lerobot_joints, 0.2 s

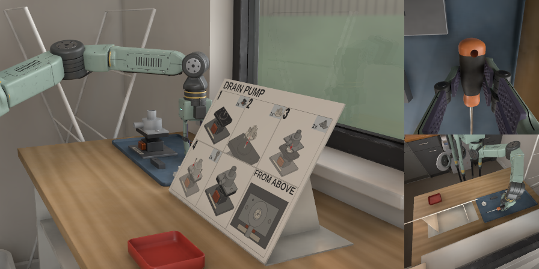R joints -27 108 98 76 73 88 -122, 822 -103 36, 1 4 -100, 97 -25 0, 32. Torso joints 619. Base. Camera -20 -1272 403, 58 78 -22, 80 -60 0
{"j1.pos": -27.4, "j2.pos": 107.6, "j3.pos": 98.1, "j4.pos": 76.1, "j5.pos": 73.1, "j6.pos": 87.8, "j7.pos": -122.4, "grip.pos": 27, "t1.pos": 619.0, "forward.pos": 0.0, "left.pos": 0.0, "turn_left.pos": 0.0}

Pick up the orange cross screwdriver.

{"j1.pos": -25.8, "j2.pos": 109.7, "j3.pos": 98.6, "j4.pos": 74.3, "j5.pos": 74.7, "j6.pos": 90.4, "j7.pos": -115.5, "grip.pos": 0, "t1.pos": 619.1, "forward.pos": -0.1, "left.pos": 0.0, "turn_left.pos": 0.0}
